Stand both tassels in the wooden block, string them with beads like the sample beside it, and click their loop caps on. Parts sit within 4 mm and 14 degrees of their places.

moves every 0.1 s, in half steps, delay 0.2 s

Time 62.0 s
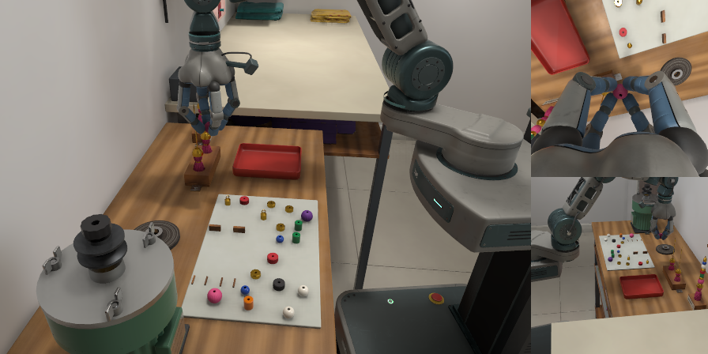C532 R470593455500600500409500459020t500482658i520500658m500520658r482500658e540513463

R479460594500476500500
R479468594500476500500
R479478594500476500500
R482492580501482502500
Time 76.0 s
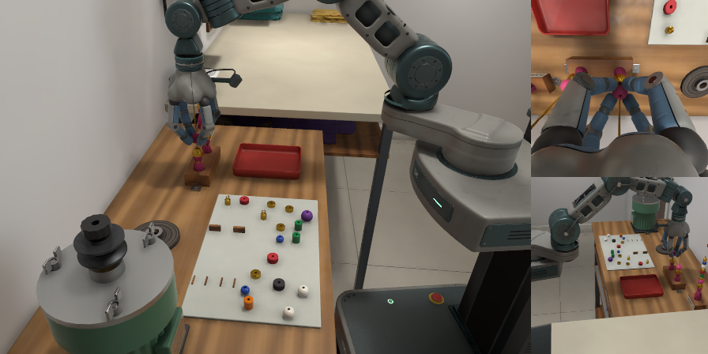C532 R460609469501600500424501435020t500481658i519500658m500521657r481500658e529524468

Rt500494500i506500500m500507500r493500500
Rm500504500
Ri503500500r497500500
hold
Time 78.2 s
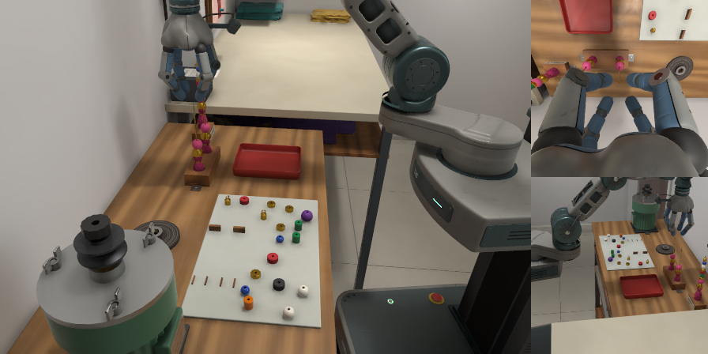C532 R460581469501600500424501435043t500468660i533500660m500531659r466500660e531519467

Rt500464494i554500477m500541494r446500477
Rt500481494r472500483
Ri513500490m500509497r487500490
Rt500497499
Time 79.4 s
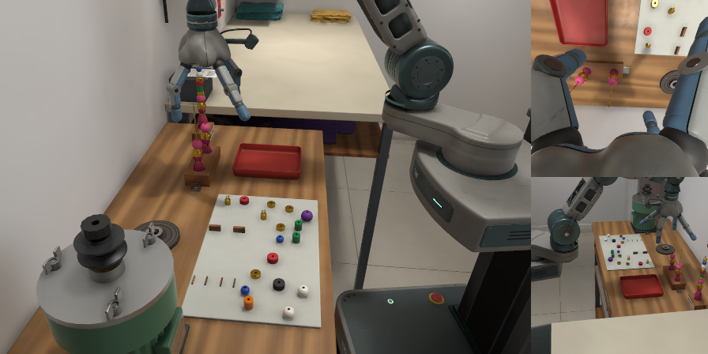C532 R470588462500600501427501432131t500426658i624500638m500576658r376500638e540514467

R547534471500494500500t500511500m500489500
R547534471500492500500t500511500m500489500
R547534471497492499500t500511500m500489500
R545534472497494499500t500512500m500489500
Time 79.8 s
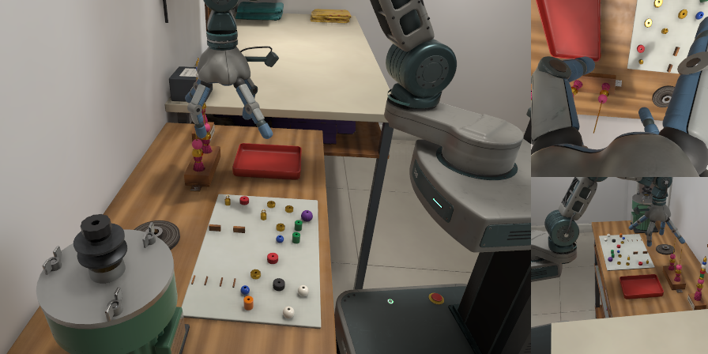C532 R480595456500600501430501428104t500440658i624500638m500563658r376500638e547510466

R545534472500494500500t500512493m500488500
R545534472500492500500t500513483m500488493
R545536473500492500500t500512475m500487483
R545536473500492500500t500512478m500488477
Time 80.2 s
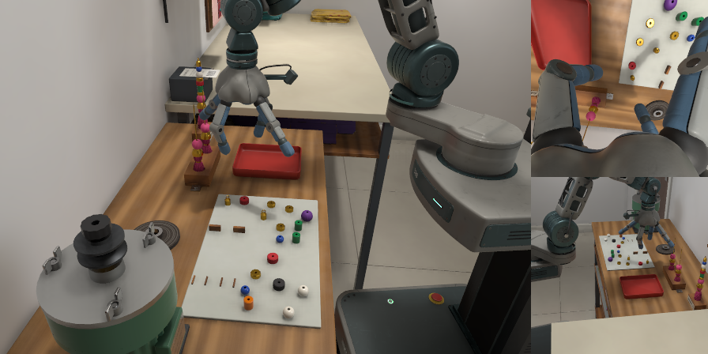C532 R489603450499600501434500425075t500455654i624500638m500550658r376500638e553508465

R545538472500494500500t500510486m500488476
R543538472500494500500t500510494m500489484
R542538475499492498500m500490491e512504497
R542540475497492499500t500506500m500491497
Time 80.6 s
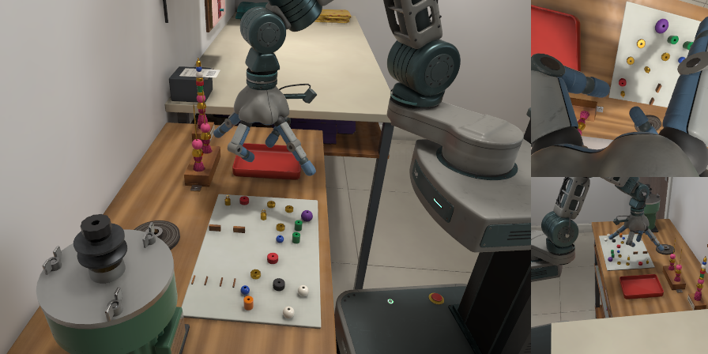C532 R498611445499600501438500422044t500471629i624500638m500533633r376500638e556507464

R542542475498494501500t500503500
R539542474500494500500t500501499m500498499
R538542476500494500500t500504498i498500502m500496497r502500502
R531538481t500501500i500500499m500498500r500500499
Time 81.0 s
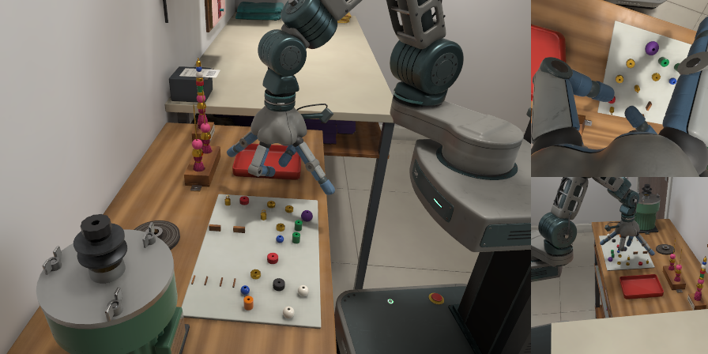C532 R507619439499600500442500419027t500477628i624500638m500524628r376500638e558508462

R525530486500498500500t500500501
R514518492i501500499
hold
R500500500
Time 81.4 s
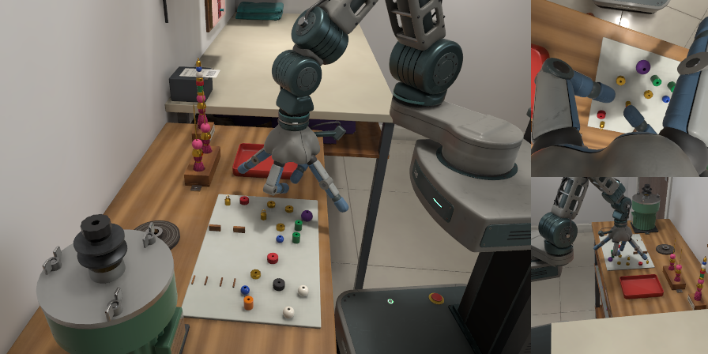C532 R513627436499600501444500417024t500479627i624500638m500522627r376500638e557509459

hold
hold
R500530500
R498558501
R497562499
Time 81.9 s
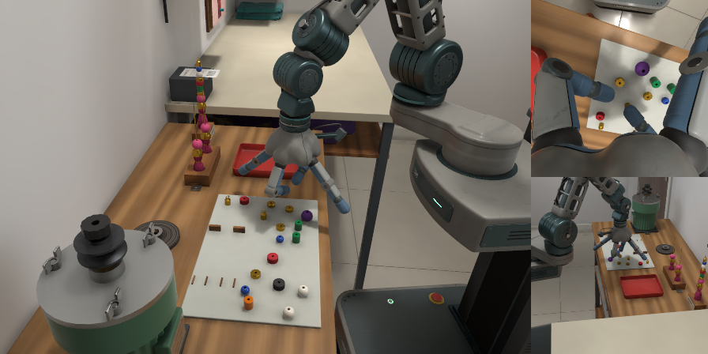C532 R513627435499600501444500417025t500478628i624500638m500522628r376500638e557509459

R500544500
R502530499
R500520500
R500510500
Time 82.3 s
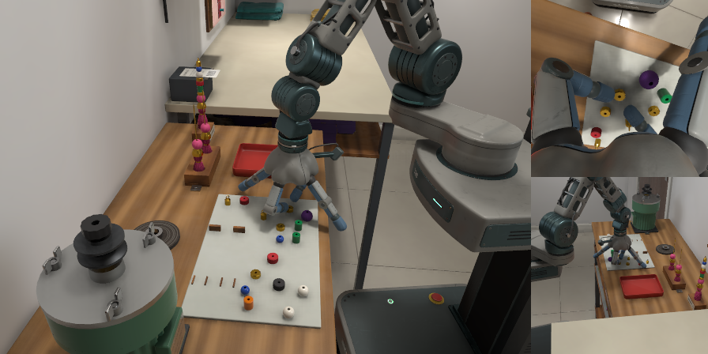C532 R513639436499600501444500417025t500478628i624500638m500522628r376500638e550514455

hold
hold
hold
Rt500505500m500495500
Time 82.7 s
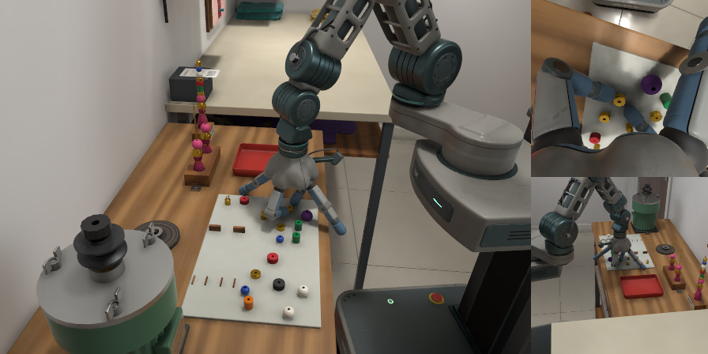C532 R513641435499600501444500417025t500478628i624500638m500522628r376500638e548515454

hold
Rt500505500m500495500
Rt500505500m500495500
Rt500505500m500495500
Rt500505500m500495500
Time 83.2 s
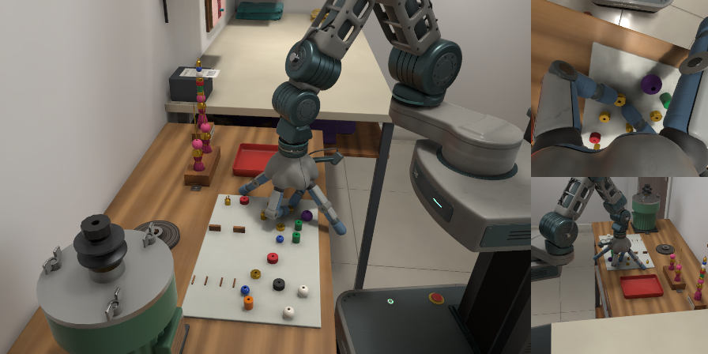C532 R513641435499600501444500417014t500484628i624500638m500517628r376500638e548515454

Rt500500499i499500501m500499499r501500501
Rt500501497i495500504m500498496r504500504
Ri493500506r507500506
Rt500503499i493500506m500496498r507500506
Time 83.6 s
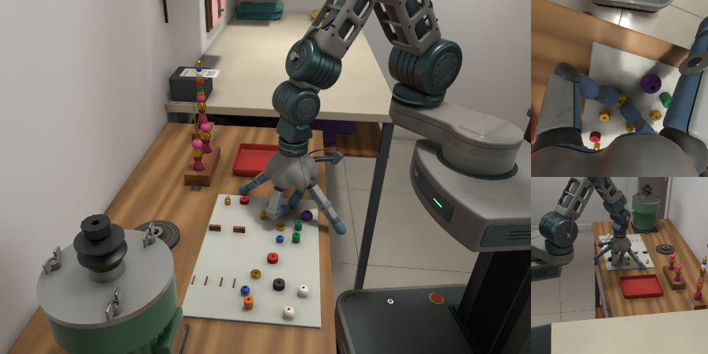C532 R513640435499600501444500417009t500486628i624500638m500514628r376500638e549515454

R500500500i493500505r507500506
R500492500i493500505
R500486500t500502498i493500505r507500505
R500476500i493500505m500496497r506500505
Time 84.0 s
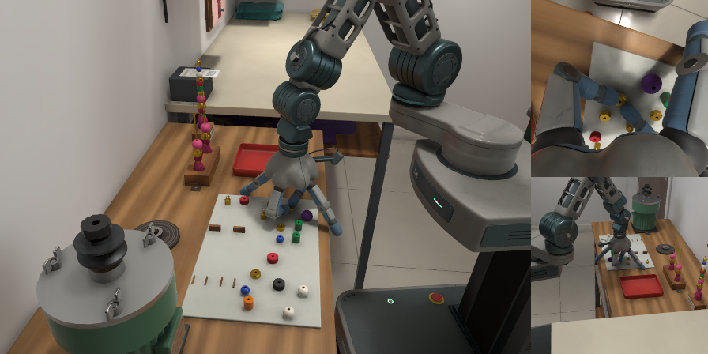C532 R513640436499600501444500417009t500487628i615500645m500515628r381500643e549515454

R500468500i493500505m500496496
R496448501500502500500i494500503r505500504
R494428507499504498500i497500502r502500501
R486412514499506498500
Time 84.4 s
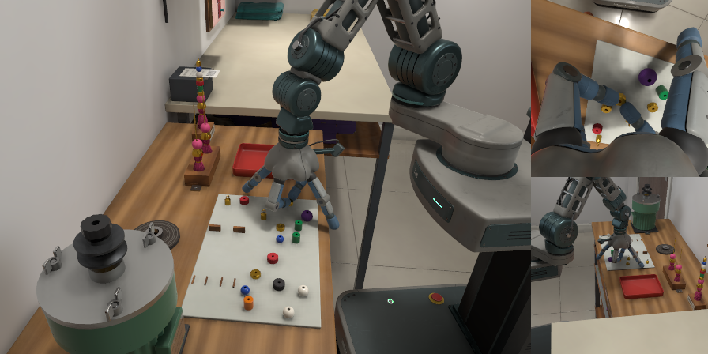C532 R513635436499600501444500417009t500486628i607500651m500514628r387500648e551513456

R477404524500508500500i497500501m500496497r499500499
R468402534500510500500i499500500
R461406543500510500500
R453416551502508499500i499500501
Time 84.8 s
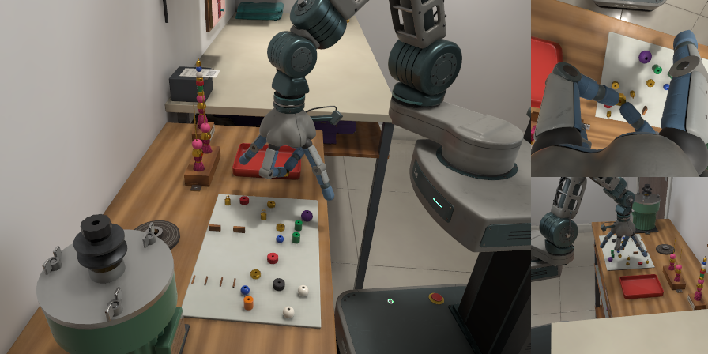C532 R509616439499600500440499420009t500486628i604500653m500514628r389500649e560506462

R447422557502508499500
R443430561502510499500
R439436567500510500500
R436444571500510500500
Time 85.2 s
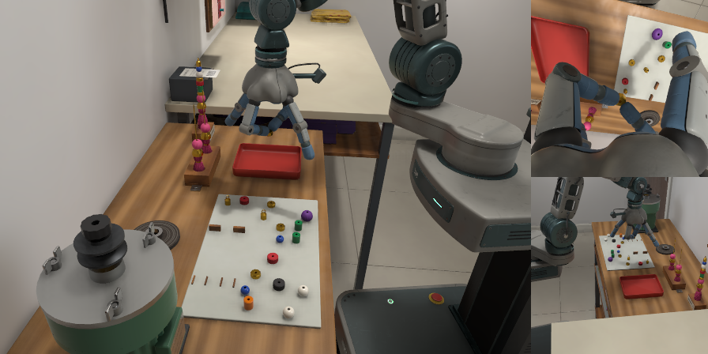C532 R500598450499600500435500424009t500486628i603500654m500514628r389500649e564504467

R433452574502510499500e457520517
R431460575502510499500
R428470578500510500500
R426480579500508500500
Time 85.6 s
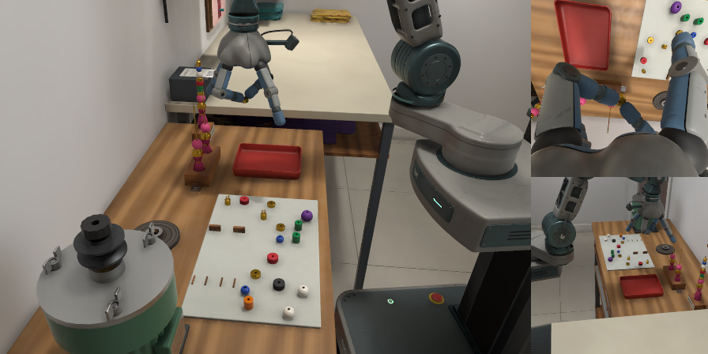C532 R486587464500600500430500429009t500486628i602500654m500514628r389500649e558506471

R426494579503508501500
R429510576503510501500
R435524569501510502500
R450534554
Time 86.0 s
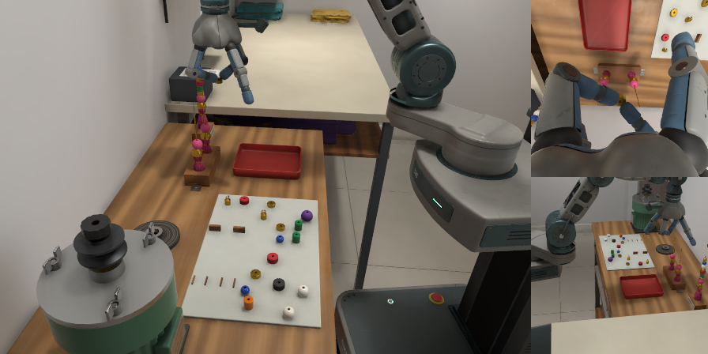C532 R471583481500600500426500433009t500486628i602500654m500514628r389500649e545513474

R467534537
R483522516
R493510505
hold
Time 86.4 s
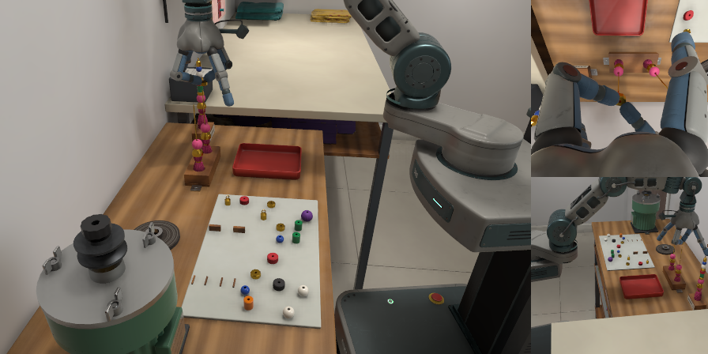C532 R462589491500600500423500436009t500486628i602500654m500514628r389500649e534521478

hold
hold
R500504500
R500508500
R500512500
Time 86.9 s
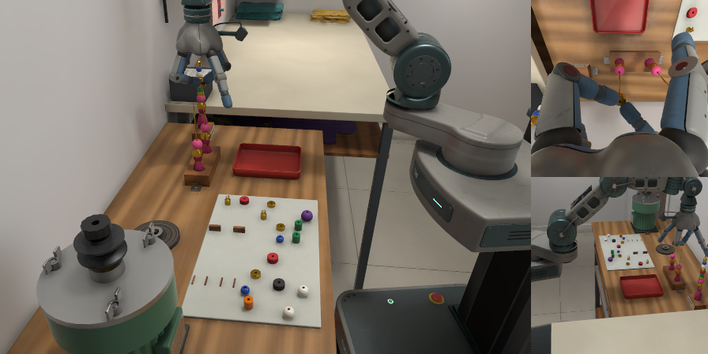C532 R462590491499600501423500436009t500486628i602500654m500514628r389500649e533521478

R500514500
R500514500
R500516500
R499524498
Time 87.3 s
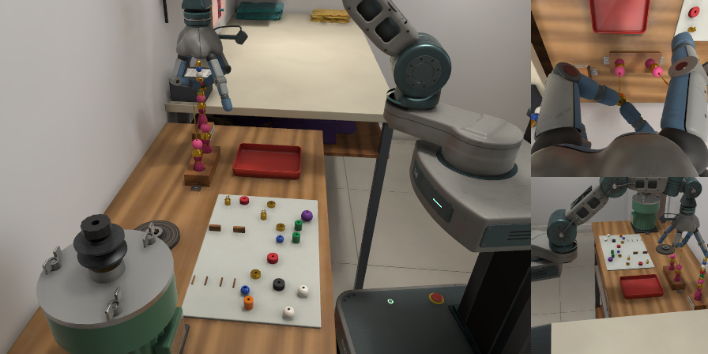C532 R462592491500600501423500436009t500486628i602500654m500514628r389500649e533522478

R499534498
R500548500
R500558500
R500556500
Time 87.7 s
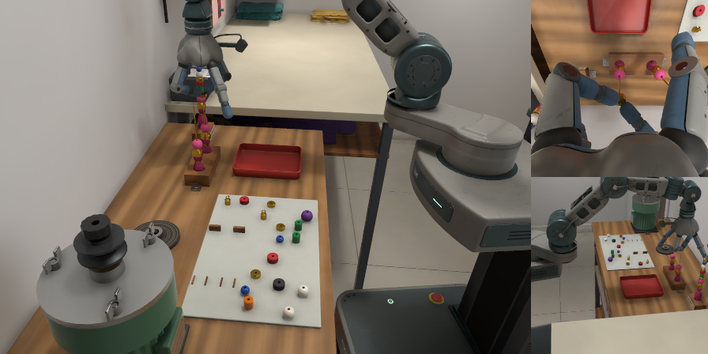C532 R462597491499600501423500436009t500486628i602500654m500514628r389500649e533523479

R500542500
R501524502
hold
hold
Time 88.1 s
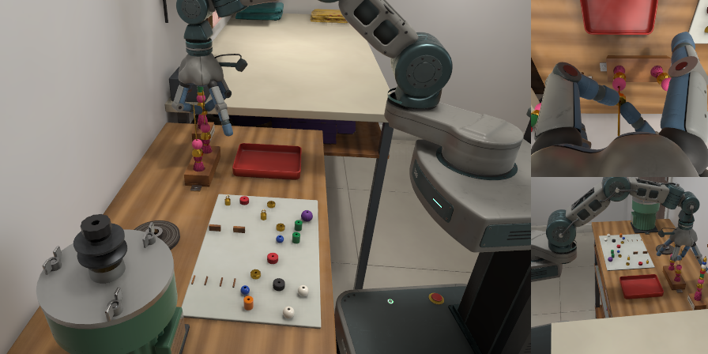C532 R462608491500600501423500436009t500486628i602500654m500514628r389500649e531525479

hold
Rt500501500m500498498
Rt500499500m500499500
Rt500498500m500502500
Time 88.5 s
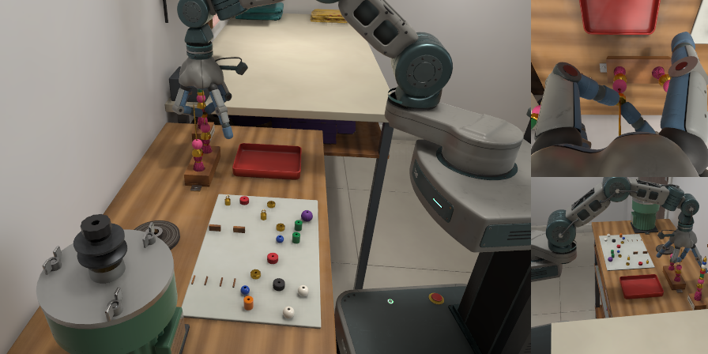C532 R462609491499600501423500436009t500486628i602500654m500514628r389500649e531525479

Rt500495500m500505500
Rt500491500i506500496m500509500r496500497
Rt500493500i513500491r493500495
Ri514500490r491500492
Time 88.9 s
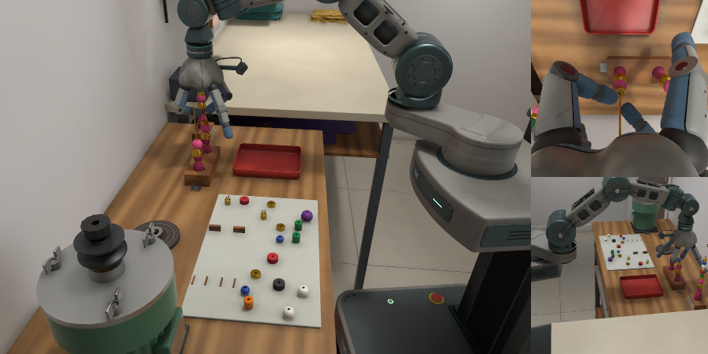C532 R462609491499600501423500436015t500483628i602500654m500517628r388500649e531525479

Ri513500490r492500493
R499486498500498500500i509500493
R500464500500496500500r496500496
R502438499500488500500i503500498
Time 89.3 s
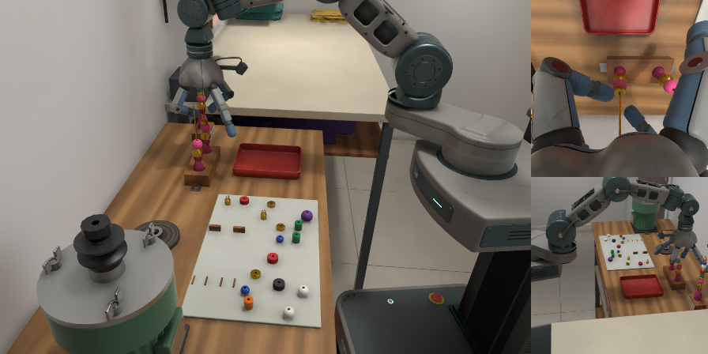C532 R462609491500600501423500436027t500477628i618500643m500523628r379500641e531525479

R500416500500480500500i503500498e512486497
R504420483500472500500i503500498e514486492
R515448455499468498500
R523482428499466498500
